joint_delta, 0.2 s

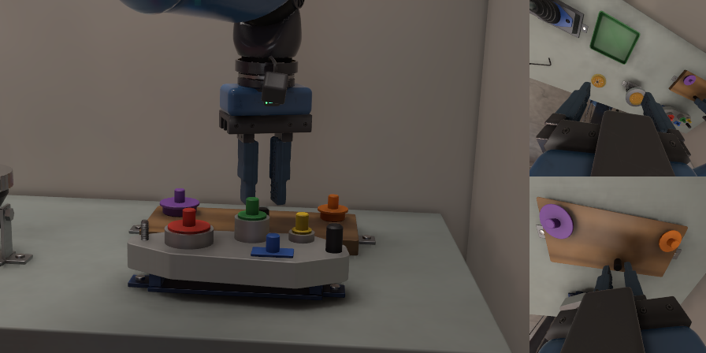R joints 38 15 69 0 -84 -43, 431 -485 63, 0 0 -100, 10 -99 0, 25. L joints -32 32 80 0 -113 32, 531 -68 273, 0 0 -100, 0 -100 0, 94. Torso joints 831. Camera -465 -317 293, 96 -18 -23, -18 -98 3

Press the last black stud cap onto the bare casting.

R500507464500530500500
